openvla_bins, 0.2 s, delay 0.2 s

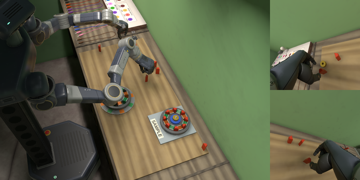R 69 -107 1500, -1 62 79, 99 13 -9, 12, tips 15 27 124, 15 66 125, 7 43 74, -10 40 66, -21 39 59. L -80 -360 1700, -1 61 79, -63 61 -48, 19, tips 15 -23 125, 15 -71 126, 6 -43 74, -10 -40 66, -22 -39 60. Base. Camera 2011, 0 -62 -79

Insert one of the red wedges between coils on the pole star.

128 128 128 128 128 128 33 128 128 128 128 128 128 128 128 128 128 128 128 128 128 128 128 128 128 128 128 128 50 128 128 128 128 128 128 128 128 128 128 128 128 128 128 128 128 128 128
